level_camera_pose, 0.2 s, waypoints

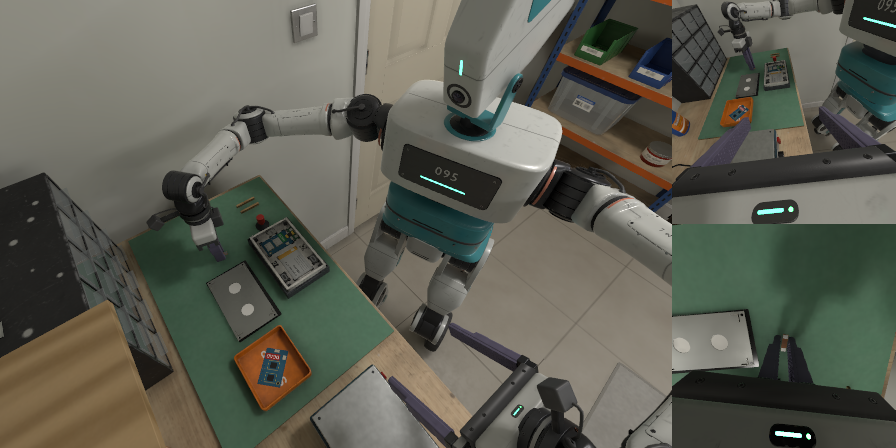R -316 747 463, 0 100 0, -40 0 92, 14. L 148 549 142, -50 58 65, 79 0 61, 128. Base. Camera 1648, 0 80 60, 100 0 0
R421687366500600500460500592014 L537637285450558565579500561128 B500500500

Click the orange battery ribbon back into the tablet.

R421687366500600500461500592000 L537637285451558565580500561128
